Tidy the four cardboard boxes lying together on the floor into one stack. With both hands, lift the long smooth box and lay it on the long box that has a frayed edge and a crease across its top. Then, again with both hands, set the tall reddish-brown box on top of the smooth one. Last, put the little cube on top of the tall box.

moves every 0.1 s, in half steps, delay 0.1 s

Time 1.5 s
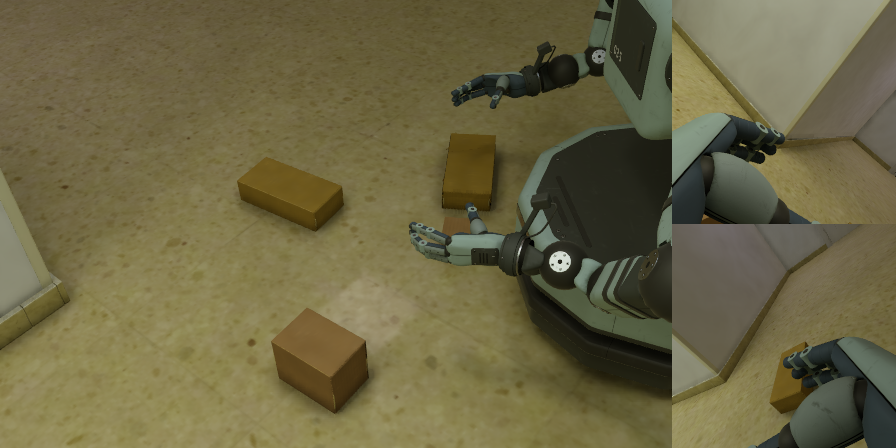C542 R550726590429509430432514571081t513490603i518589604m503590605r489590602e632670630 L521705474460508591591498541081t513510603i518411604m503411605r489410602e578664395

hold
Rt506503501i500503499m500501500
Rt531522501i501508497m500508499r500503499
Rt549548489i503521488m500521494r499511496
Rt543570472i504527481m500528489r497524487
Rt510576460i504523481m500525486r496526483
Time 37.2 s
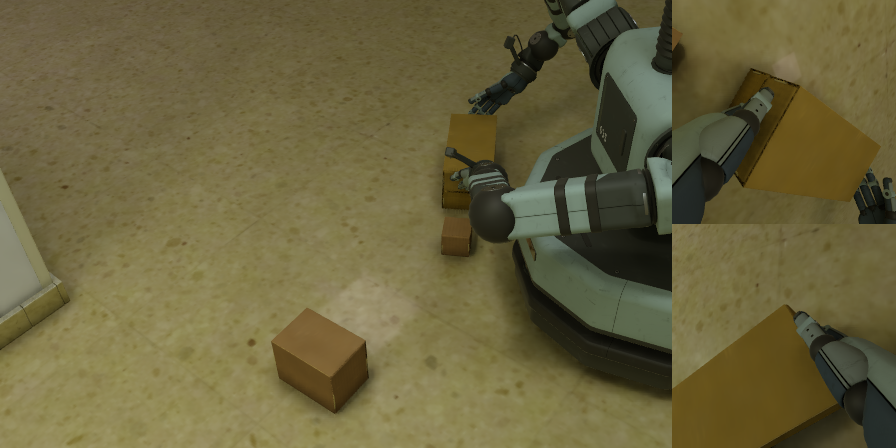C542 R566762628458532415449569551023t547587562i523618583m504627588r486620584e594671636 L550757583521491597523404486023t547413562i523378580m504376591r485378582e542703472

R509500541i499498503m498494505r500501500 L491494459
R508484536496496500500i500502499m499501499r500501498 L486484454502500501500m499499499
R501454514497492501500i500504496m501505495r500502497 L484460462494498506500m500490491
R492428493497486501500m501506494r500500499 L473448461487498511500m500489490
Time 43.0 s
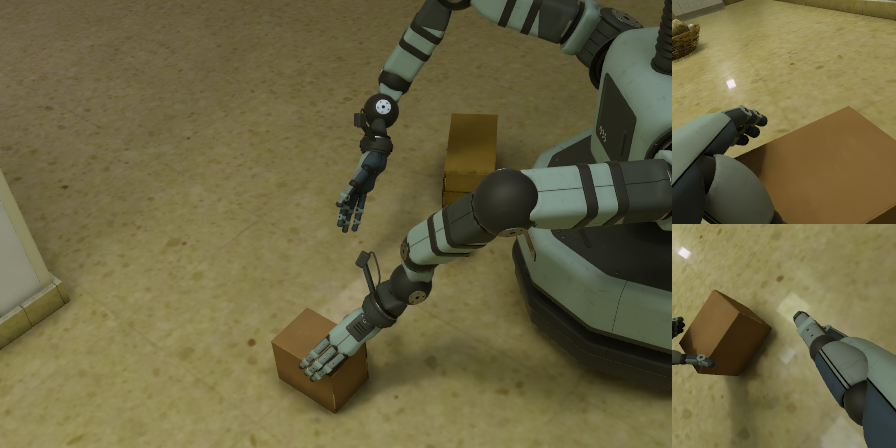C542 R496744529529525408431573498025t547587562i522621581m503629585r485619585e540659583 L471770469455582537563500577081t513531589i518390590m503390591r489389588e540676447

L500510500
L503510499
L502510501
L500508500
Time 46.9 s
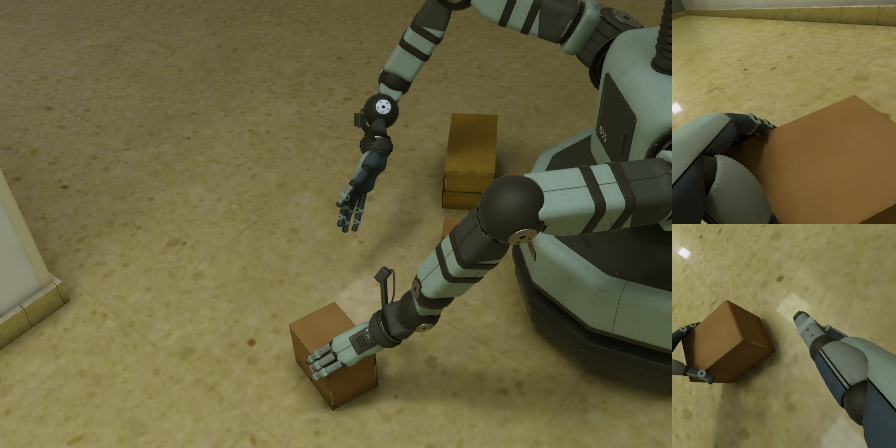C542 R496744529529525408431573498025t547587562i522621581m503629585r485619585e540659583 L475773469469582549585500553081t513529591i518403599m504405602r490394591e541674442

L502500501500502500500
hold
hold
L501498498t499497502i500503501m500502500
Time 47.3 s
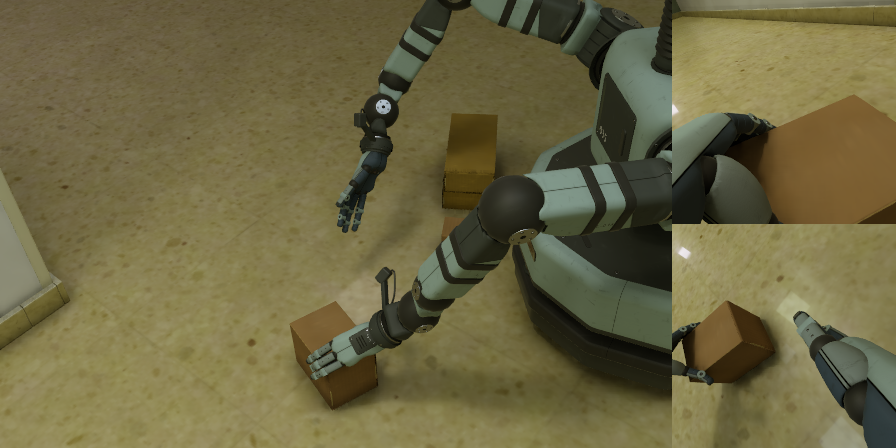C542 R496744529529525408431573498025t547587562i522621581m503629585r485619585e540659583 L475773469470582549585500552081t513529591i518402599m504405602r490394591e541674442

Lt500499500i500501500m500501500
L500494500t500501500i500499500m500499500r500499499
L500488500t500501499i500499500m500499500
L500474500i500499499m500499499r500498498
L500462500i500499499m500499499r500498498
L498450499i500495496m500496496r500497498
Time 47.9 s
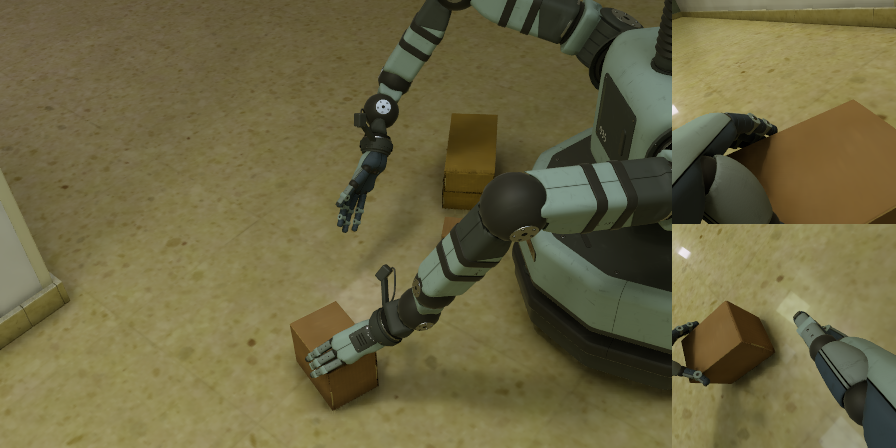C542 R496744529529525408431573498025t547587562i522621581m503629585r485619585e540659583 L475769469470582549585500552081t514530590i518401598m504404601r490393590e542669441

R499498497 L500444500i500490493m500490493r500497498
R494498490 L501436498t499501499i500490492m500487491
R488500480 L503430499503498499500m500490493
R483500473502500501500 L504432497513494498500
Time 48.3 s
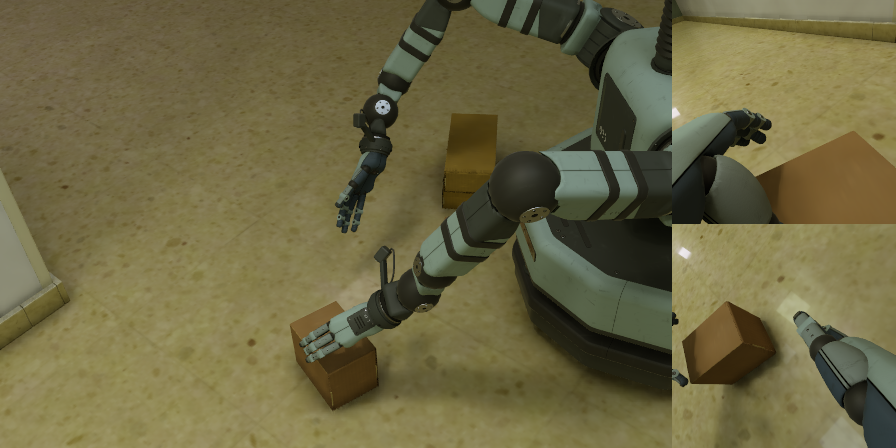C542 R495744527529525408431573498025t547587562i522621581m503629585r485619585e539660582 L475756469469581549585500552081t513531589i518391591m504393594r490390588e546658440

R480498469502502501500 L505440496522492496500m500498498
R480498466 L506450494528490495500
R480500466502502501500 L509458496532488492500
R480498466 L510462494533488493500
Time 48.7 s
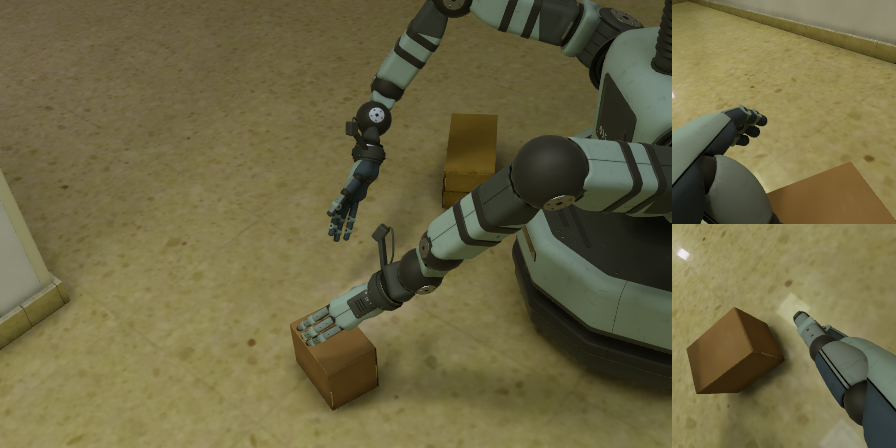C542 R490744520528526408431573500025t547587562i522621581m503629585r485619585e538661578 L476744469468573561581488557081t513531589i518390589m504390591r490389588e551652432

R479498468501500503500 L513464493533488493500
R480500469 L515468490533486493500
R480498466502502501500 L517472489533486493500
R480498466 L522476489532488495500
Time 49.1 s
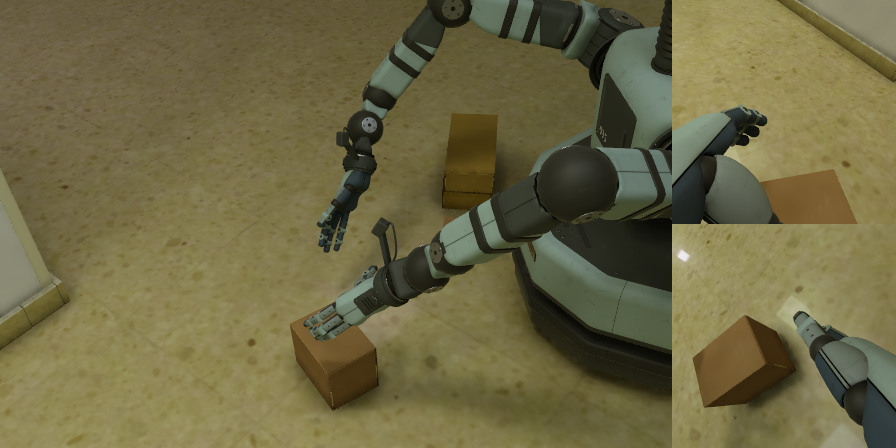C542 R486744513528527408430572500025t547587562i522621581m503629585r485619585e536664573 L479736467465557574574469559081t513531589i518390589m504390591r490389588e557651422

R479498468501502503500 L526480489532488495500
R479500468 L530488487533488493500
R480500469502500501500 L531494485532488492500
R481498467 L533502486532488495500
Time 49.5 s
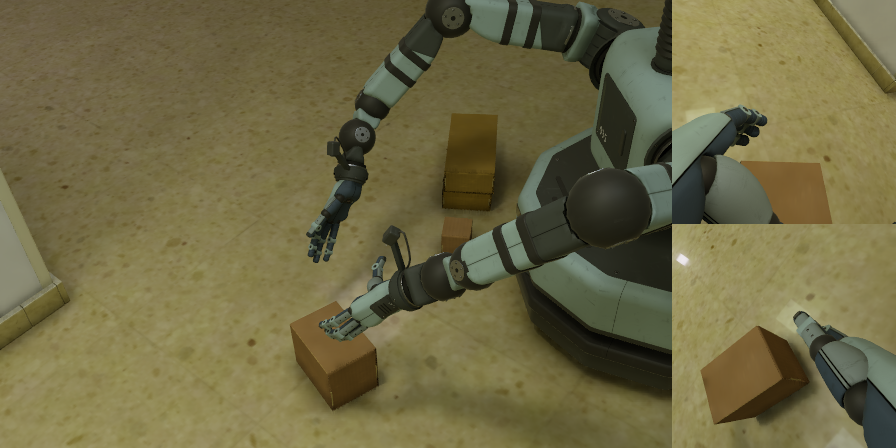C542 R481745506526528408430571502025t547587562i522621581m503629585r485619585e535667568 L484732465460539583567451556081t513531589i518390589m504390591r490389588e564653411

R479498468 L533510486532488495500
R479500468 L530522487533488493500
R479498468 L525530491533488493500
R482498470 L517534493531488494500
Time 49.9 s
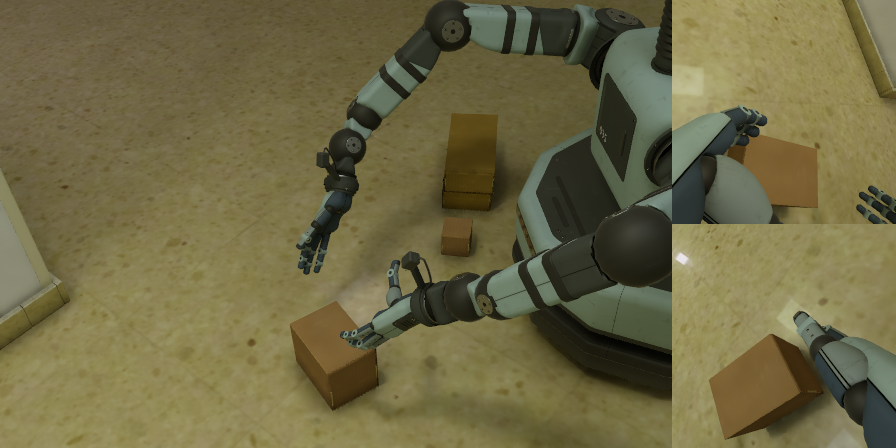C542 R476745498527529408430571502025t547587562i522621581m503629585r485619585e534672564 L491735462453520586559435547081t513531589i518390589m504390591r490389588e569662403

R483500473 L511534497525490495500
R487500477 L507532499521492495500
R490498485 L504526500515494497500
R495498493 L500512500509496500500
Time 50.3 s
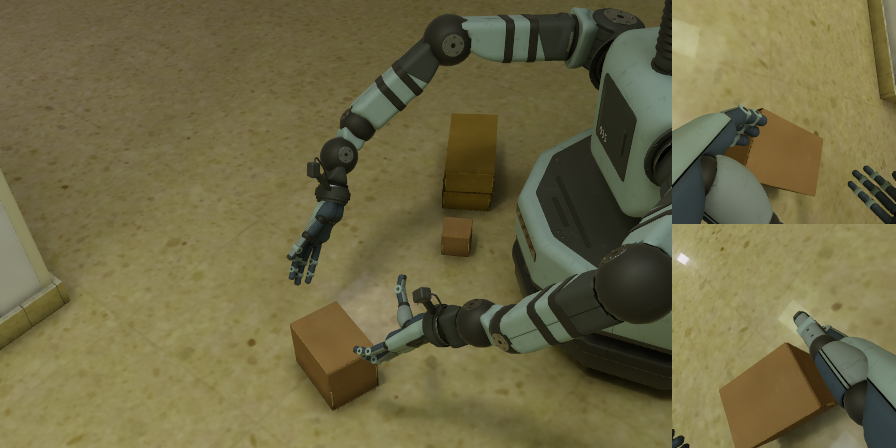C542 R473745493527529408430571502025t547587562i522621581m503629585r485619585e533676560 L493742461447506585553424538081t513531589i518390589m504390591r490389588e568671400

L500502500
L502498501500500500500
hold
hold
Lt510493506i500498499m500499500r500499500
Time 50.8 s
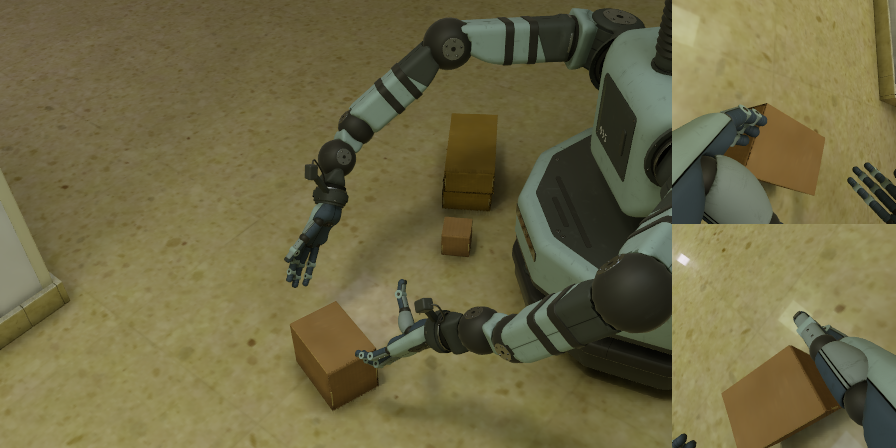C542 R472745492526529408430571502025t547587562i522621581m503629585r485619585e533676560 L493743461446504584553424537081t513531589i518390589m504390591r490389588e568672400

Lt538470509i502495497m500495501r499497499
Lt554441500i503494496m500487498r498495498
Lt545417481i504493494m500484494r496492496
Lt508412467m500491497r496492495
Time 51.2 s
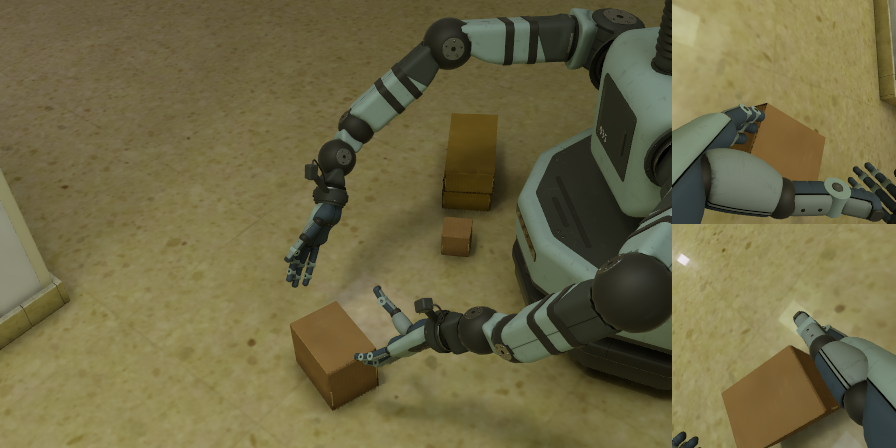C542 R472745492526529408430571502025t547587562i522621581m503629585r485619585e533676560 L493743461446504584553424537081t567479592i521383585m503377588r488383585e568672400

Lt484435471i501496496
Lt475464483
Lt483487496i500499499m500499500
R502502501 L500502500t490495500
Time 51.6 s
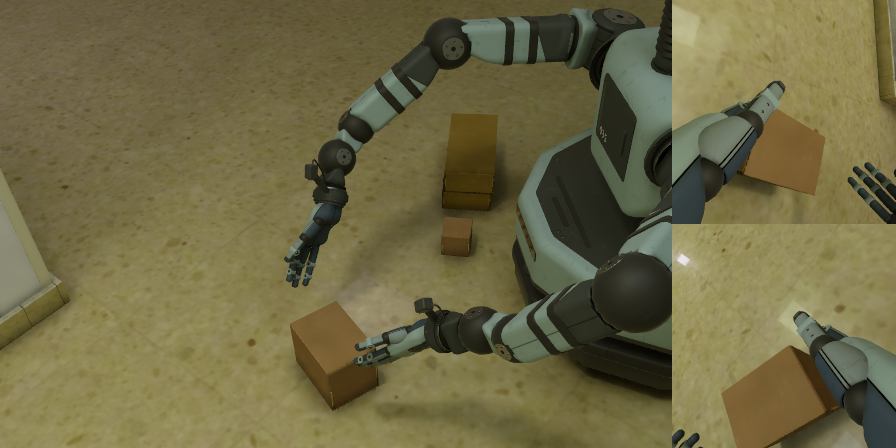C542 R472745492526529408430571502025t547587562i522621581m503629585r485619585e533676560 L493743461446504584553424537026t551415562i522379581m503373587r485378582e568672400

R503518499 L499518502m500498498
R504538497 L500538504t498499500
R504558497 L499556506
R505568496499500502500 L498566508t501500499
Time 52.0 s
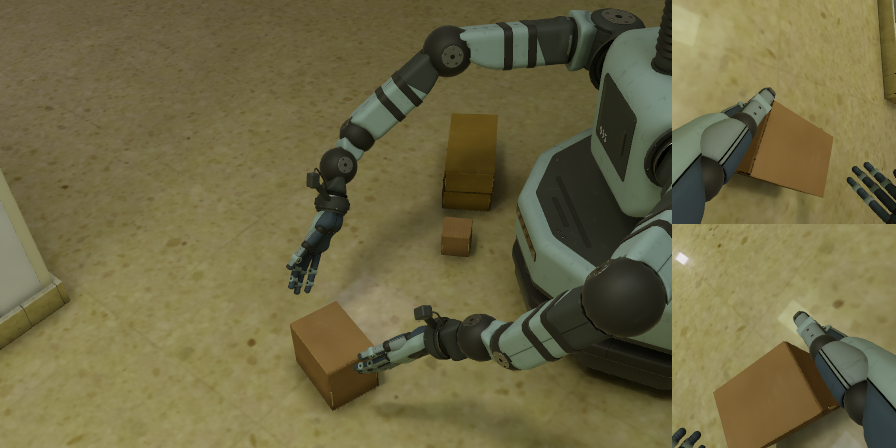C542 R473753492527529408430571502025t547587562i522621581m503629585r485619585e533683560 L492751462446504584553424537025t547413563i522379581m503372586r485378582e564677402

R507566490 L496564512
R510554485 L493554517t499500500
R513532480 L489532521t499500500
R515514476 L487514525
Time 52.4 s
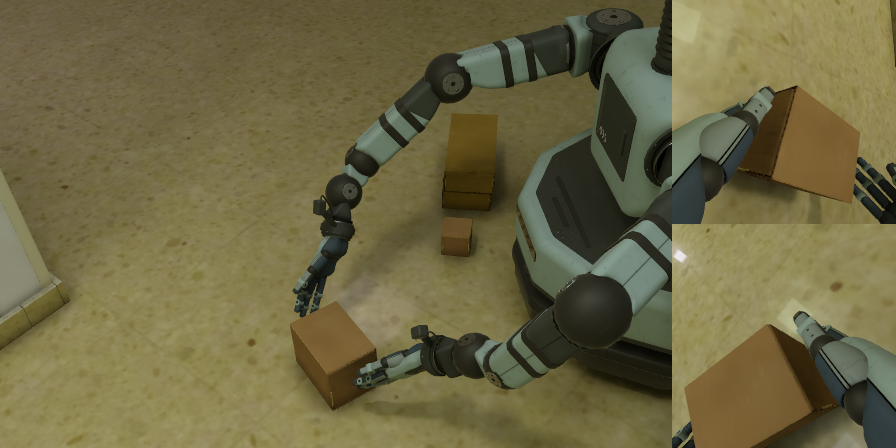C542 R475765489526529408429571502025t547587562i522621581m503629585r485619585e534693557 L491763465447504584553424537025t546413562i522379581m503371585r485378582e558687408

R514502478 L488502523
R513500480 L489498521
R512498482 L491496518m500500501
R509498482 L491498518
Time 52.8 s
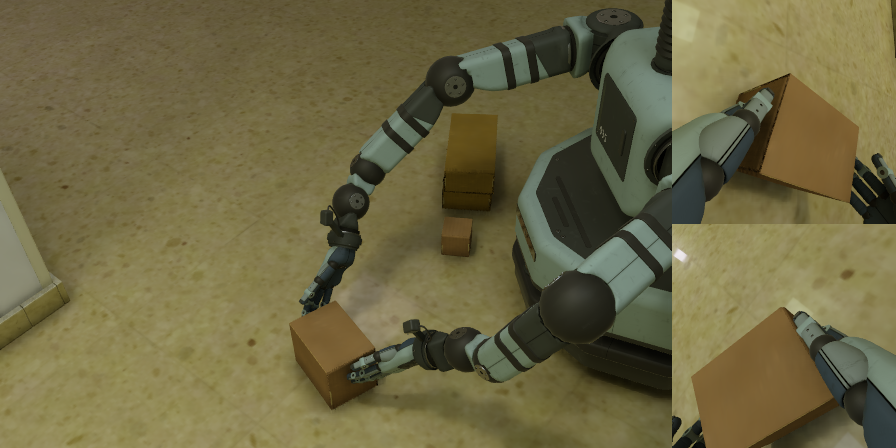C542 R477765485526529408429571503025t547587562i522621581m503629585r485621583e534692555 L488764469446504584552424538026t546413562i522379581m504369583r485378582e556687411

R509498487m500501500r500501498
Ri500499501 L497496510m500502503r500501501
Rm501499502
Ri500498502m501499501r499499500 Lm500503503
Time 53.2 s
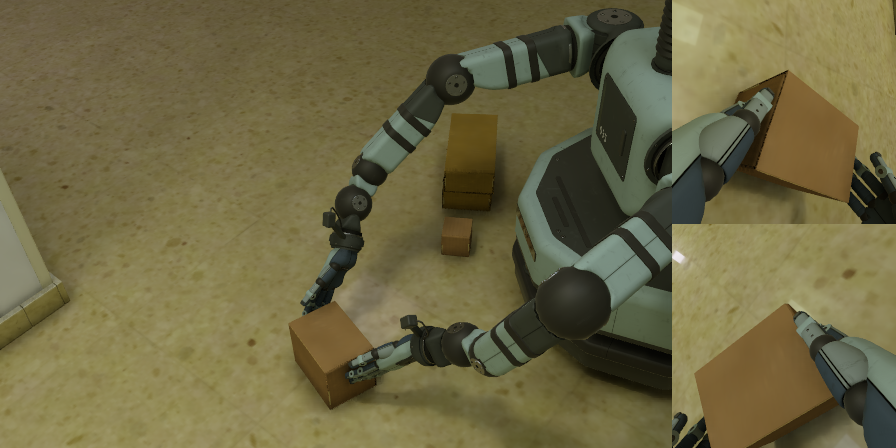C542 R478765484525530408429570504027t547587562i522622580m503631583r486623581e534691554 L488764470445506583552424539027t546413562i523379580m504368582r485378581e555687412

Rm501499502r499497502 Li500501502r500501502
R507488492r499499499e502498496 L499486506m499504504r500502502e498496504
R507472492i500498503r499499499e502482496 L499470506i500501501m499505506e498480504
R506456494m500497503r499499499e502468496 L496454507i500503503m499506507e500466500
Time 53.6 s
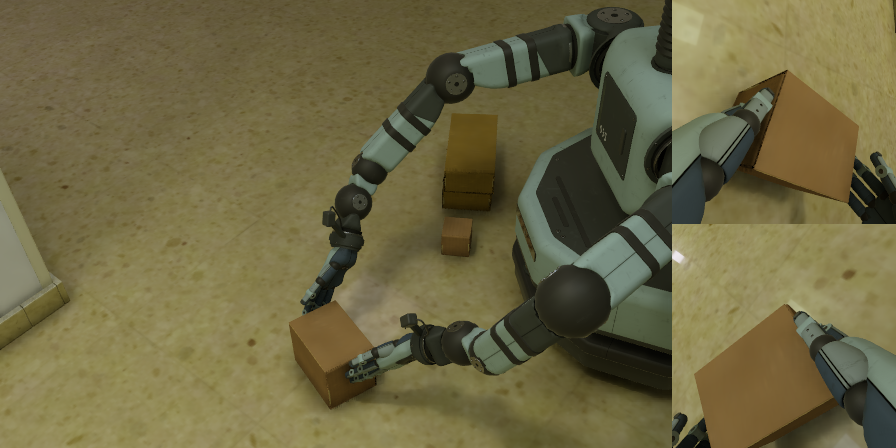C542 R478763484525530408429570504026t547587562i522621580m504630584r485622581e534688553 L488761470445506583552424539027t546413562i522378581m504368582r485378581e555684412

R507450492r499499499e501460498 L496446507i500504504m500507507r500502502e503462499
R507452490i500498503r499497501e500464500 L499450506i500504504m500505506r500502503e502464501
R507458490i500497503m500497503r499500497e502472501 L500456509i500500499m500505505r500502503e496468503
R508462493i500498502m500498501r499499498e501474498 L497458510504504502500i500500498m500504504r500500501e497470505
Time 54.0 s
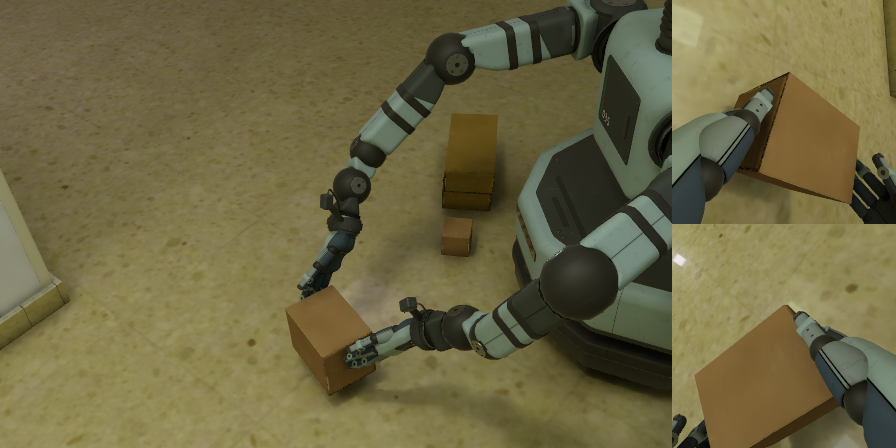C542 R477753484524531408429570504026t547587562i522621581m503630585r485622581e534678553 L488752470445506583551424539025t546413562i522381584m503370584r485379583e555675411

R508466493m500497503r499502495e502478501 L497460510i500499498m500505506e498472504
R509474491i500498503m500498501r500502499e503488499 L498470508i501500498m501504505e497480505
Rm500496502r501502499 Li501500498r500500499e496490507
Rm500497501r501498505 L498494508i501500497m501506507
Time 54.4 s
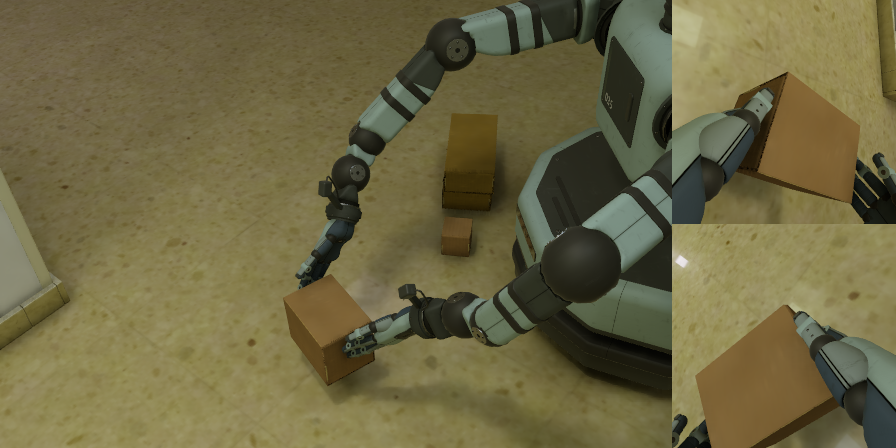C542 R478748484525530408429570504027t547587562i523622580m504631583r485624578e534673553 L488747470445506584551423539025t546413562i522380583m503370584r485379583e555669412

Rm500497501r501498503 Lr501500499
Ri500496504m500495503r500498504 Li501500496r501499498
Rm500496503r500499502 Li501499498m501507507
Ri499496504m500497504r500498503 Li500498499r501499497
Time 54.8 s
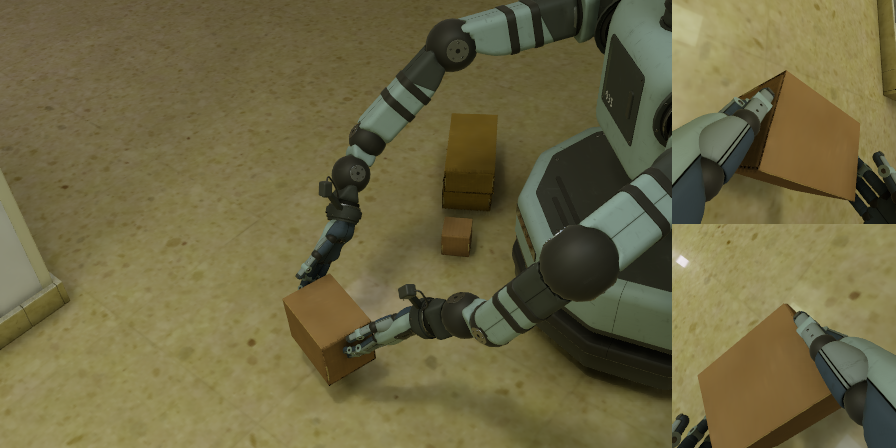C542 R477748484525530408429570504026t547587562i523621580m504629582r485624579e534673553 L488747470445506584551423539025t546413562i523380579m503370584r485380584e555670412

Rr500499502 Li500497499m502507508
Ri498496504m499497505r500498503 Li499499501r501498497
R508496493 L498488508i499502503r501498496
R509486491i498496505m499496505 L497480510m501508508r500498496
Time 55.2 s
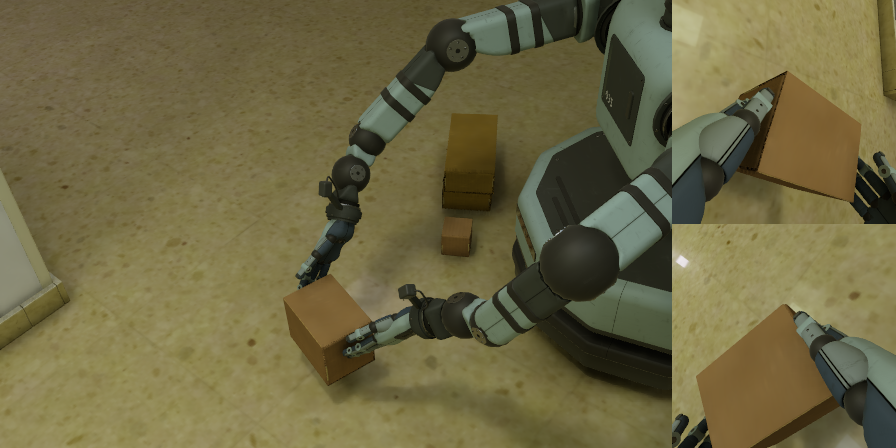C542 R477748484525530408429570504025t547587562i523621581m504629584r485623580e534673553 L488746470445506584551423539027t546413562i522378579m504370584r485379583e555669412

R510470494i499496505r500498502 L496466512r500499496
R511448501r500497502 L498444520r500498496
R514434517m500496505r500497502 L501428532m501509509r500498496
R517432536i499496504m500498503r501498502 L505426555i500501502r500500501
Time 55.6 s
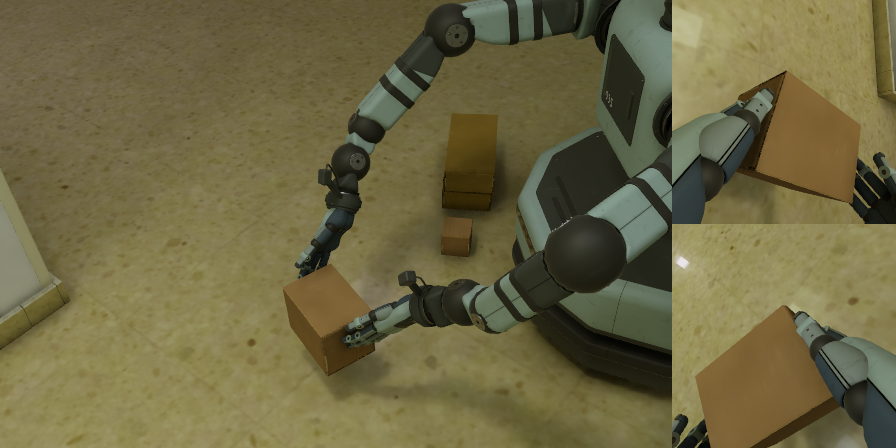C542 R478738487524531408428570505025t547587562i523620582m504629585r485622582e533662556 L488737473445506583551423539026t546413562i522379580m503369583r485377579e556662410

R520442556m500498503r501499500 L509438575m502510510r500502503
R523458571m500497504r501499500 L511454590i501501502r500502503
R524474579i499497503m500496504r501499500 L511470597i501500500m502510511
R523488583r501499499 L513480602i501500500
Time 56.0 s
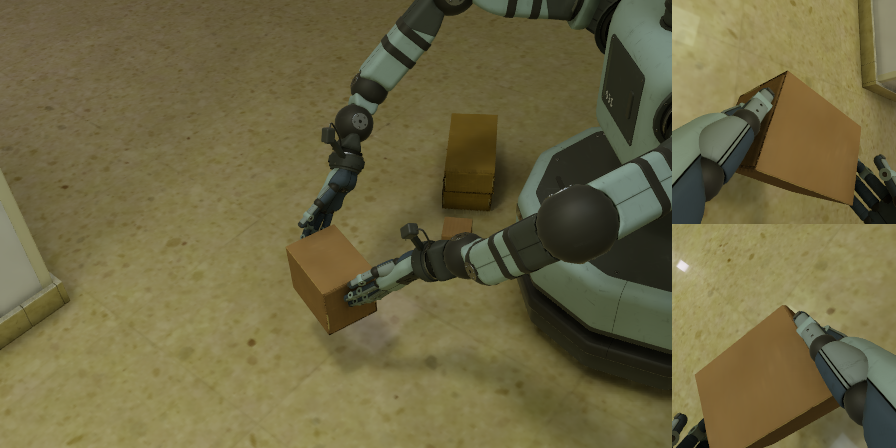C542 R481729503524531408429570505025t547587562i523620582m504629586r485621583e535649566 L490728489445506583551424539026t546413562i523379581m504370584r485378581e551656418

R524494581r500500498 L516488602i500501501m501511511
R524498581m500496505r500500498 L514492601m501511511
R523498583m500496505r500499499 L514494601i500501501
R523498583 L514494601i500500499m501511511
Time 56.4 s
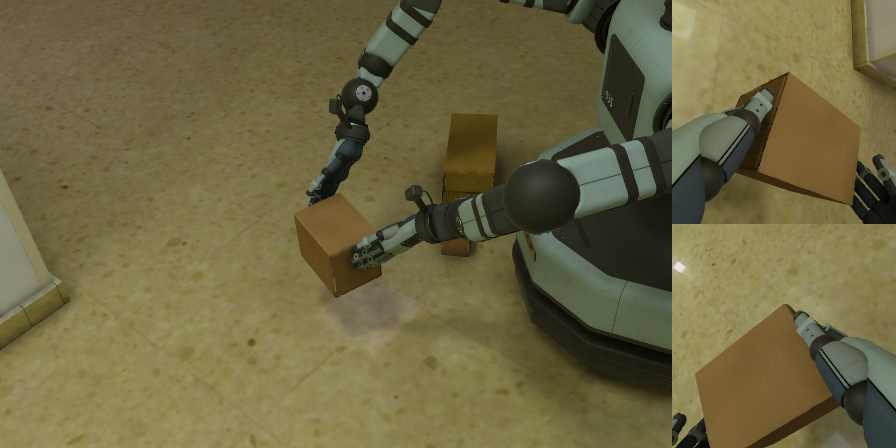C542 R484729523524531408428570505026t547587562i523621581m504630584r485622580e537646578 L494728509445506583551423539025t546413562i523381583m504371585r485378582e544657431

R525498584 L516492602
R526498582 L517492603i500499498
R529498581496498498500m500494506 L518492601
R539500580497502496500m500494507r500499502e519498544 L523494596505510503500i500499497
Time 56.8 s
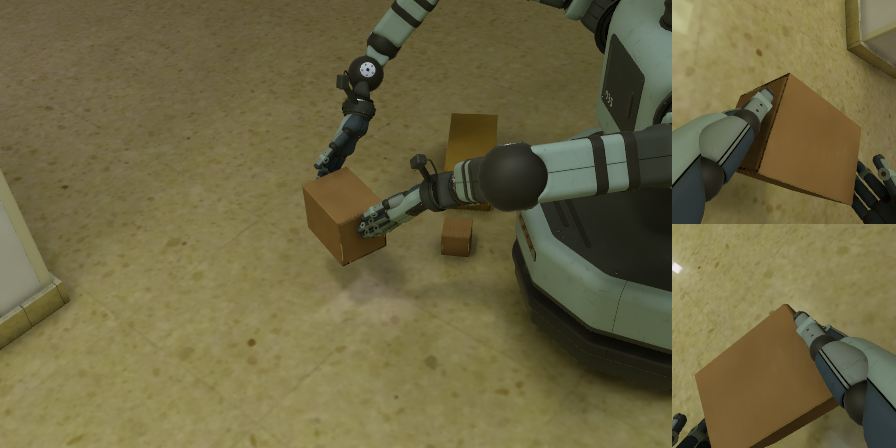C542 R488729543523531408428570506026t547587562i522621580m504630584r485622579e541645590 L497727529445506583551423539024t546413562i522381583m504371586r485378582e540662446

R546498575495506497500e521494541 L529494589504516502500i501499497
R554498572495510497500i499495505e526488544 L536492585504520502500i501499496
R561498569495514497500i499495506r500499502 L540492583505522503500
R565498565496516498500m499495506r500499503 L545494577505524503500i501499496
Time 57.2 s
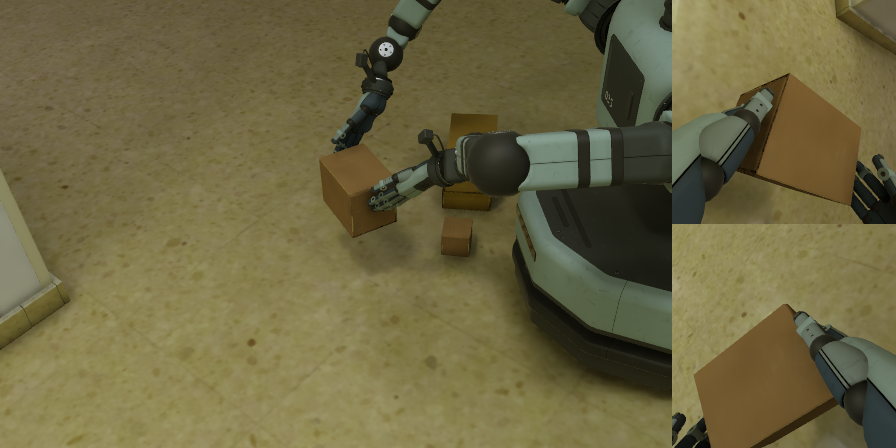C542 R497729561513531406429570513026t547587562i522621580m504630584r485622580e547641599 L505728546455507589555423534025t546413562i523380581m503371585r485378582e539665458

R572500560496516498500 L552494571505524503500i500500499
R577498551495516497500r500498503 L556492564505524503500i499500502
R581498548495518497500m499493508 L560492562505526503500i499500502
R583498545495518497500m499493507r500498503 L563492559506528501500i500501503m502511511
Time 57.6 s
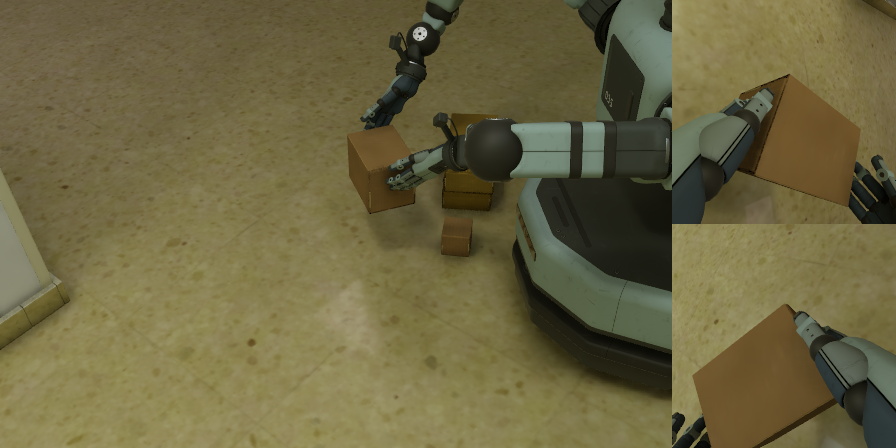C542 R514729577495531405433569526025t547587562i522621581m504629585r485622581e556635608 L519727561472506596560424523026t546413562i522380581m503370584r485378582e539665466

R584500543494518499500 L565494560504528500500i500500501
R583498540494518499500m500493507r501498503 L563494559504526500500
R583498540494518499500i499496504m500494505 L563494559506528501500
R582498542494518499500m500495504 L566494563506528501500i500502502m503513512
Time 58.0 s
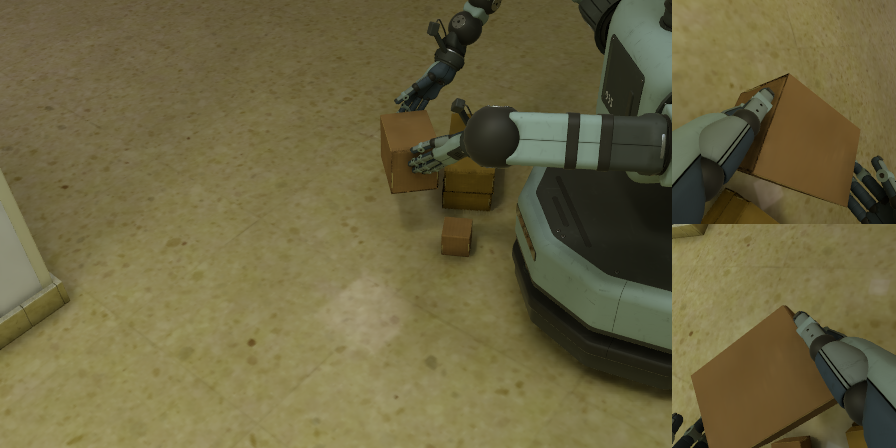C542 R529729588481532407438569536024t547587562i522620582m504628587r485621583e566633616 L531728571487507599563423514026t546413562i522379581m503370584r485378581e540665473

R582498542494518499500m500495504r500499501 L568494564506528501500e508518536
R580498541493516501500m499495504r500499500 L568494564506526501500e508540527
R578498540493514501500m499495503 L570492565507524499500i500500499m502514512e510556524
R578498540491512500500i500497503m500496502 L570492567507524499500e513564523
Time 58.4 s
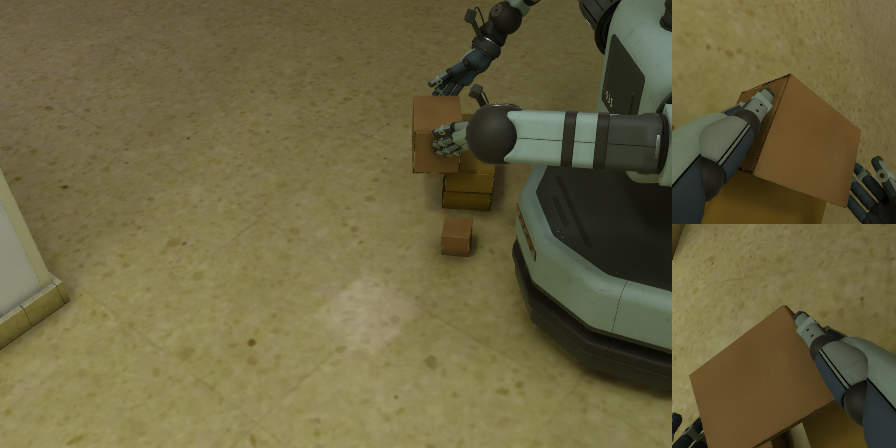C542 R545729600466532411444569546024t547587562i522620582m503629587r485621583e574634623 L545728583502507600564424504025t546413562i523380582m504370584r485378581e542672479

R577500542493510501500m500497501r500500499 L570494567507522499500e518560530
R571504541493508501500m500495502r500500499e548524533 L570496565507516499500e524562536
R562506536493504501500m500499500r500500499e547524530 L565500560507512499500m501516514e528564536
R546510525m500496504r500500499e534528525 L553504549507510499500m501516515e528556529
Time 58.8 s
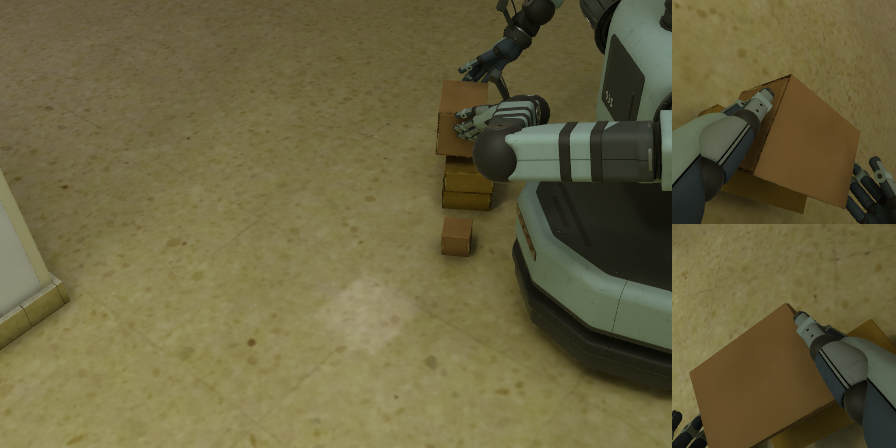C542 R560730612458532415449569551025t547587562i522621580m504628583r485622582e583638629 L558729595511507599565424499025t546413562i523380581m504371584r485378581e546685486

R531512514r500499499 L540506535r499501501e524542520
R515508501r500499499 L524502522m501517515e514524512
Ri500494506m500496506r500499499 Lm501515514
Ri500494507r499500497 Lm501515514
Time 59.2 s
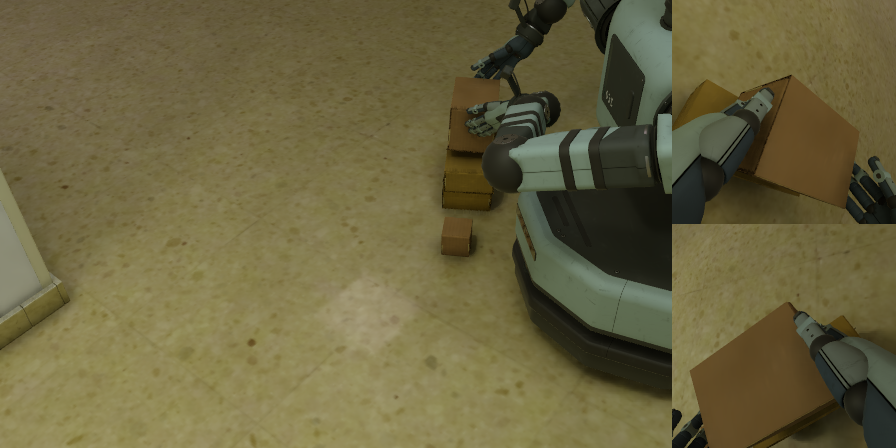C542 R565732615458532415449570551026t547587562i522622579m504629583r486622581e586641631 L562731598512508599565424498025t546413562i523380581m504371585r485378582e549691488

Rr499501497
Rm499494507r499501496
Ri499492508r499501496 Lm502515514r501500500
Ri499492509m499492509r500499501
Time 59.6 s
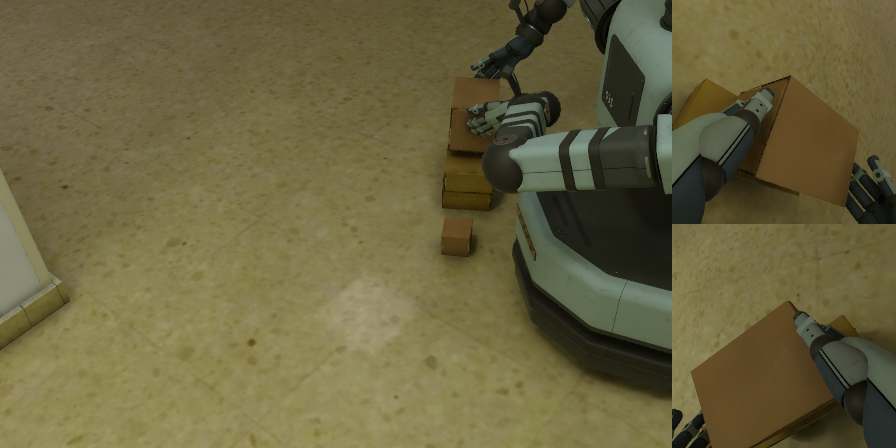C542 R565732615458532415449570551027t547587562i523623579m504631583r485624577e586641631 L562731598512507599565424498025t546413562i523380581m503371585r485379582e549691488

R497500489i499491509m499494507r501497505 L507494508
R497510489m499494507r501498504 L507504508m502516515
R498518487i499491510m499493508r500498503 L507514508e507518499
R498520487i499492509m499493508r500499502 L506514510e511528497
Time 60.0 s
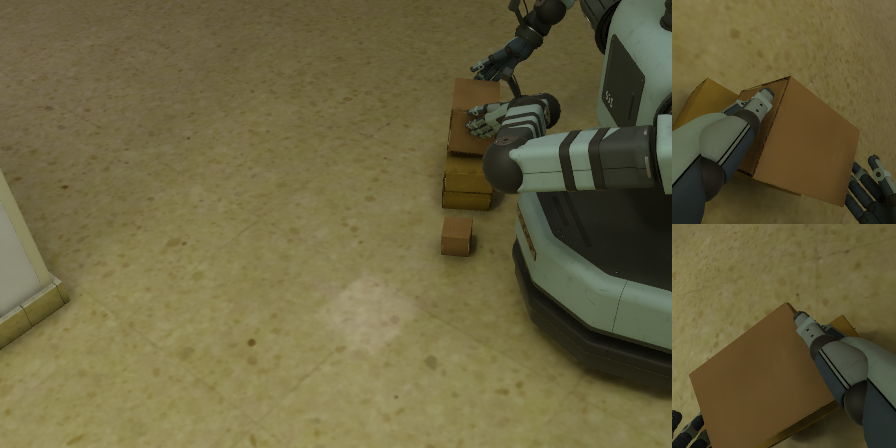C542 R564734615458532415449570551026t547587562i523622580m504630584r485622580e587643632 L562733598512508599565424498025t546413562i523380581m503370584r485378582e550693488

R498518487i499491509m499492508 L506512510e510524499
R499516488i499491509m499492508 L509508509e509518500
R500514487m498492508r500499502 L509506509m503517515e509518500
Ri497492508r500499502 Li500501501
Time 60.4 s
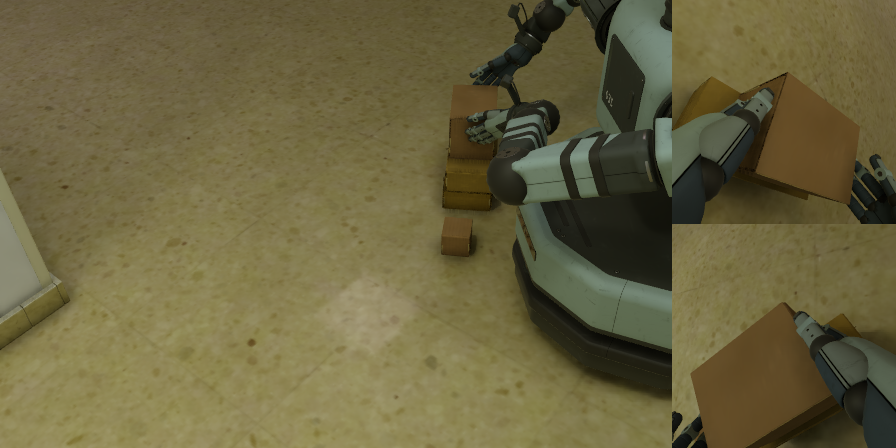C542 R564737616458532415448569551025t547587562i525620581m505629585r485622581e588646633 L562736598512508599565424498026t546413562i523380581m504370584r486378582e552697487

R500504487 Li500500501m502517515
Lm501517515
Ri495492508m496493508 Lm500517515
R499502488r500500501 L505494507
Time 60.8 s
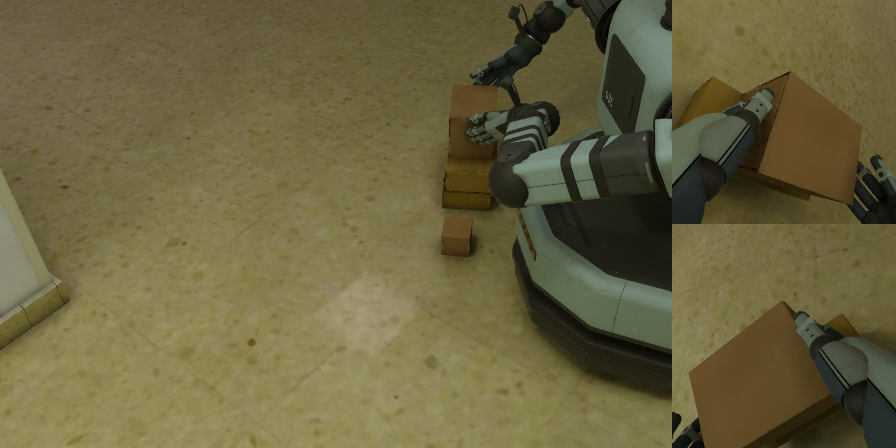C542 R564738616458532415448568552025t547587562i525620582m505629586r485622582e588646633 L562737598512508599565424499025t546413562i523379581m505371585r486378582e552698487

R502502501i494493508m496493507 L500494496
R505502516i494493507m496494506 L494494481508506498500
R508502532i494494506m497494506 L493496467
R509494539i497497502r500499500 L491494457m500512508
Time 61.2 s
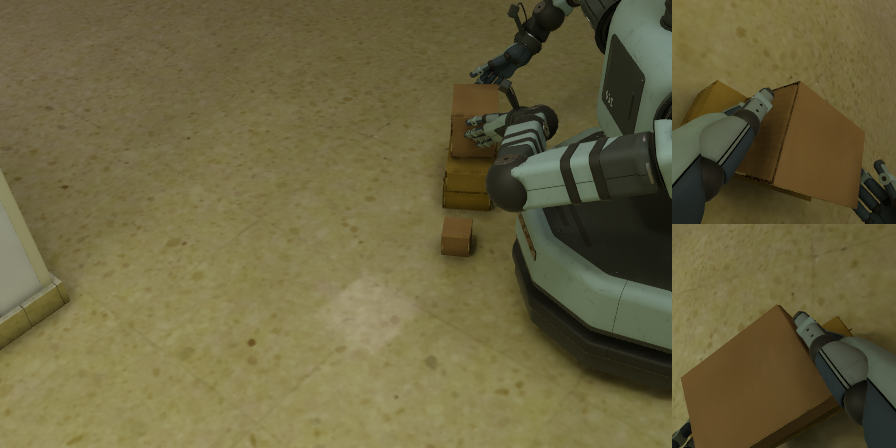C542 R565738620459530414448570549019t547587562i520614588m501623592r485620584e589648634 L561736594513506599564423496018t546413562i523380582m505385598r486378582e550697482

R504466527502494501500i501502498m501504496 L492480464m499497498
R498434508509490505500i503506494m502506493e494446481 L493464476m499488491
R486410492515486506500i504506494m502506493r500503496e484422466 L488460471m499487490
R469404486519484508500i502504495m502503496e476412453 L481462456m500491492
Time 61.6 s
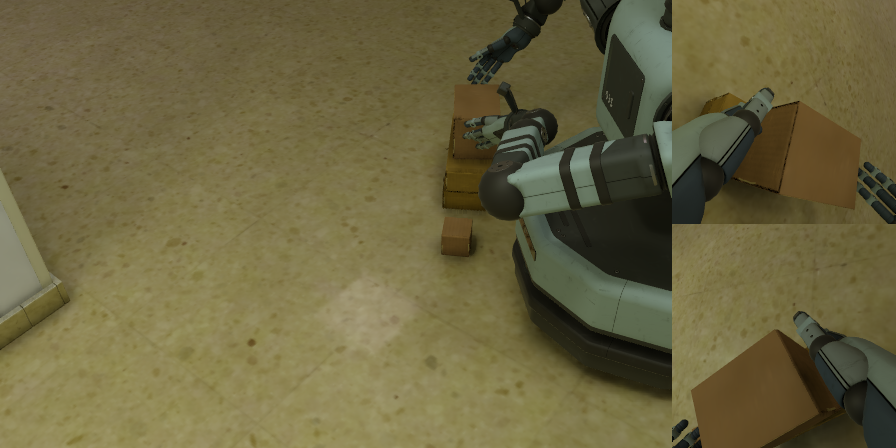C542 R564726623464534413443565550023t547587563i521618584m503627587r486618587e588637630 L559730587514504599564423494022t546413562i523380582m504378593r486378582e546694475

R444434472522482510500e468430451 L477474446m500495494
R422472460524480511500e460454456 L477484442m500496495
R415508447525478509500 L473490440
R422530438525478509500 L474494438m500498498
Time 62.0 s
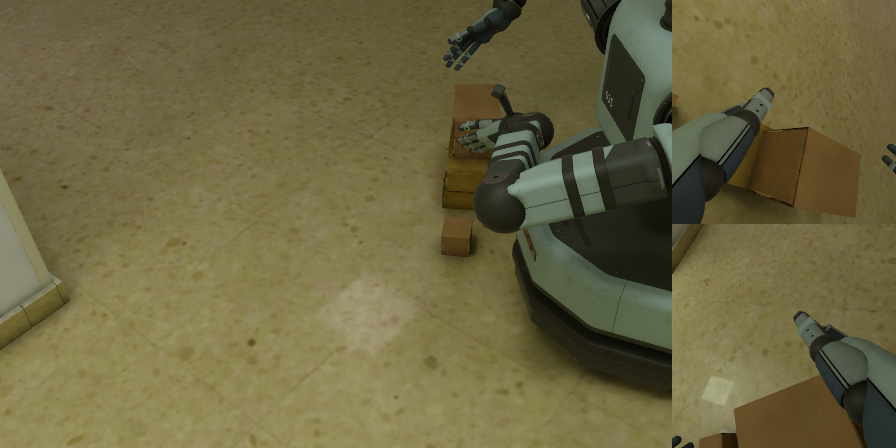C542 R550719615474547416431552550024t547587562i522620581m504629585r486619586e579626620 L554726574514504599564424494024t546413562i523380582m504372586r486378582e542690462

R439538424526478512500 L474500438
R456536413526478512500 L475502441
R473534403528478511500 L474502438e506496430
R485534397528478511500 L474506438
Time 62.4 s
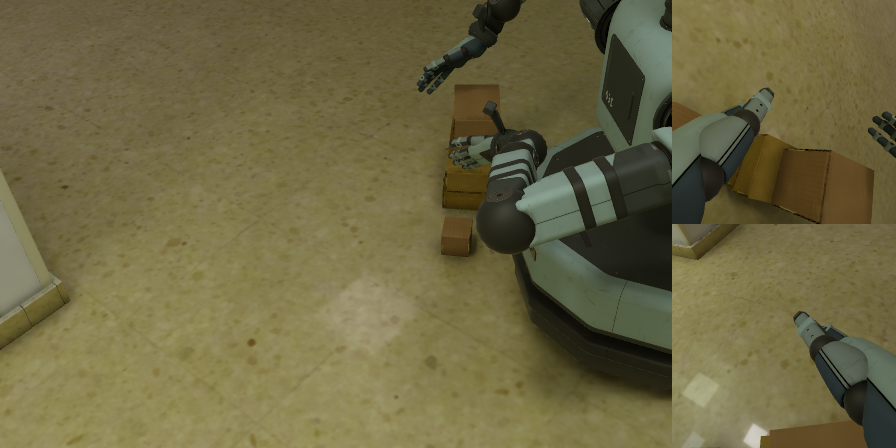C542 R540728596484562423419536546024t547587562i522620581m504629585r486619586e569627615 L548726561514504599564424494025t546413562i523380582m504371586r486378582e542687447

R494534397527480510500e476522498 L473508440
R500536400527480510500 L475508441
R503548406526478512500 L475512441
R503564418526478512500 L475518441
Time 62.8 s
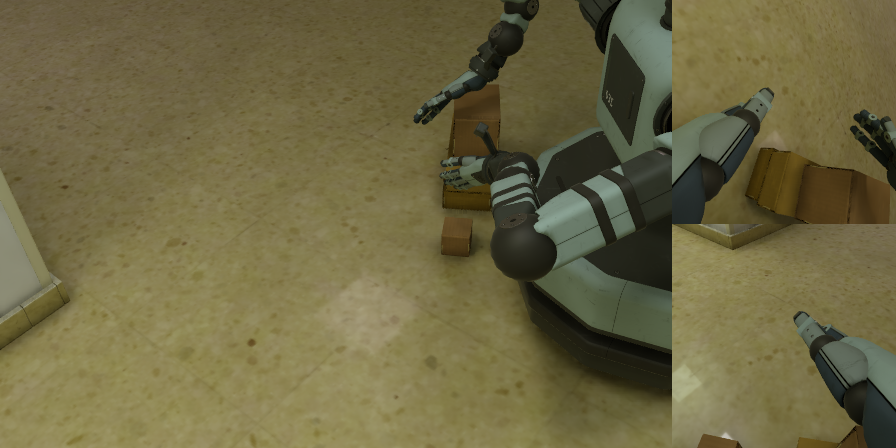C542 R540738574490575434410521538024t547587563i522620581m504629585r486619586e563636616 L543728547514504599564424494025t546413562i523380582m504371586r486378582e546686433

R501578435525480509500 L476522444
R501588448523482508500e467622510 L477528446
R500588466520484509500e470616497 L481534456
R502582480517486507500 L489538467
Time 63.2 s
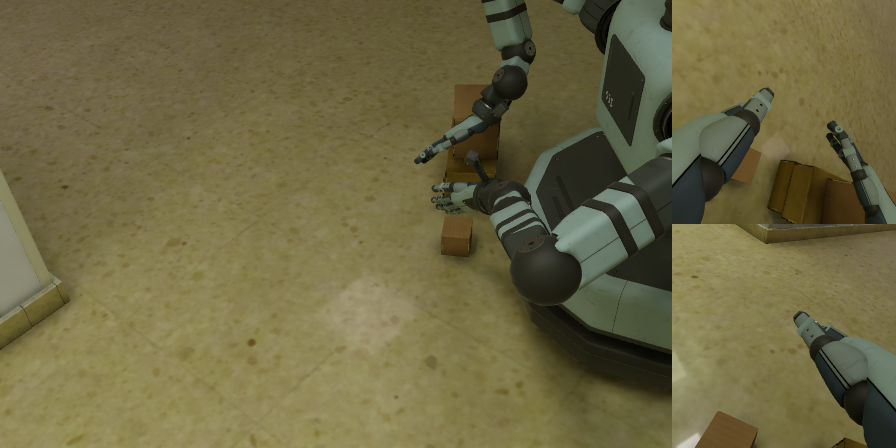C542 R540757563493585447404509527025t547587563i522620581m504629585r486619586e557662619 L538735536514504599564424494025t546413562i523380582m504371586r486378582e550687423

R501566489511490506500 L492534482
R501550494507492504500 L498530492
R501526498505496503500 L499516497
R500508500
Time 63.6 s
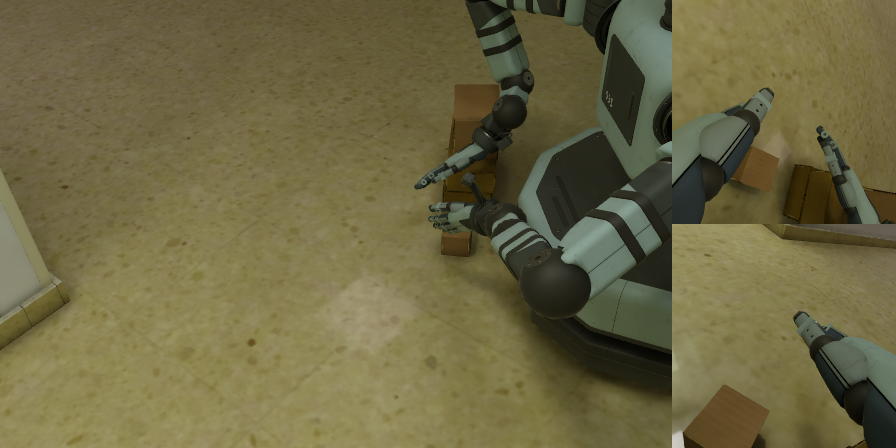C542 R540768562494588453402505522025t547587563i522620581m504629585r486619586e554674616 L537741533514504599564424494025t546413562i523380582m504371586r486378582e552690422

hold
hold
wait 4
L502498501
hold
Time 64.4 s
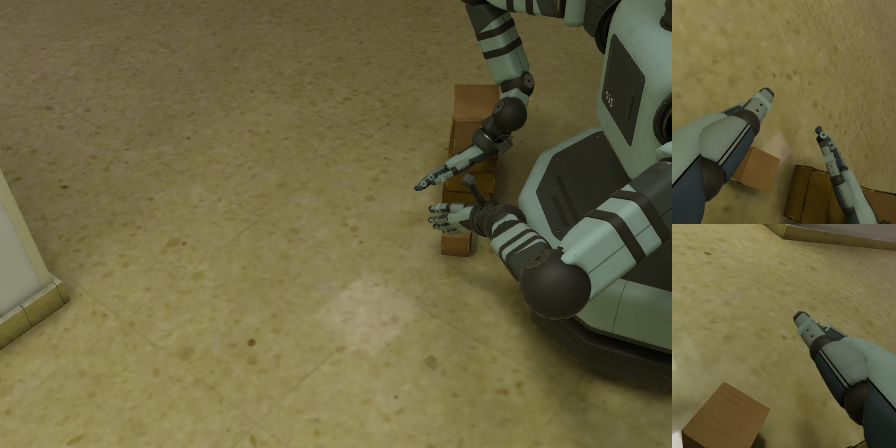C542 R540768562493588453403504522025t547587563i522620581m504629585r486619586e554674616 L537741533514504599564424494025t546413562i523380582m504371586r486378582e552690422

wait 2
Rt503498501i500499502r500501498
Rt516484510i499493509m500495506
Rt518460525i497482517m500485513r501495504
Rt500436537i496474519m499472517r502483511
